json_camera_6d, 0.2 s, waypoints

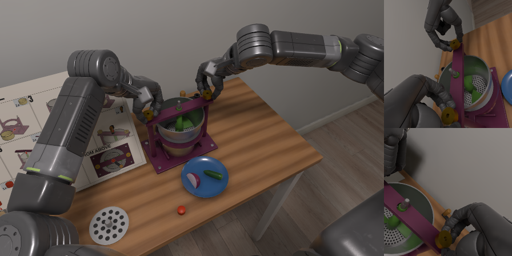R 51 -96 731, -2 67 74, -61 -60 52, 13, tips 10 36 123, 23 69 125, 6 59 123, -10 40 59, -21 40 54. L -112 -34 669, -3 67 74, -56 60 -57, 20, tips 17 -27 124, 24 -62 124, 6 -62 125, -9 -40 59, -21 -40 54. Base. Camera 666, 2 -67 -75
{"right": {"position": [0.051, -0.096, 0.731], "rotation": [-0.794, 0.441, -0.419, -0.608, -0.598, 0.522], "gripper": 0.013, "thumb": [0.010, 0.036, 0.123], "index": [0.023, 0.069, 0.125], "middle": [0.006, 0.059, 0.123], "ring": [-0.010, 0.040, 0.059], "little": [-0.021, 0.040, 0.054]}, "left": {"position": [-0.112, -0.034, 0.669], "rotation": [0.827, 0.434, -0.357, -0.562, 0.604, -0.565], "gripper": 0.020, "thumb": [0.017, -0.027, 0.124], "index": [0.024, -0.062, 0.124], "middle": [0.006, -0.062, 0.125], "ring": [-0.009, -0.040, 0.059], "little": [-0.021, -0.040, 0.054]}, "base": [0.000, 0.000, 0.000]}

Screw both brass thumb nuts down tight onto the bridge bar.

{"right": {"position": [0.046, -0.095, 0.729], "rotation": [-0.991, 0.078, -0.107, -0.130, -0.742, 0.657], "gripper": 0.000, "thumb": [0.018, 0.049, 0.119], "index": [0.023, 0.066, 0.124], "middle": [0.006, 0.057, 0.122], "ring": [-0.010, 0.041, 0.057], "little": [-0.021, 0.041, 0.052]}, "left": {"position": [-0.113, -0.036, 0.670], "rotation": [0.435, 0.681, -0.589, -0.900, 0.312, -0.304], "gripper": 0.005, "thumb": [0.016, -0.042, 0.120], "index": [0.023, -0.058, 0.123], "middle": [0.006, -0.054, 0.121], "ring": [-0.010, -0.041, 0.057], "little": [-0.021, -0.041, 0.052]}, "base": [0.000, 0.000, 0.000]}
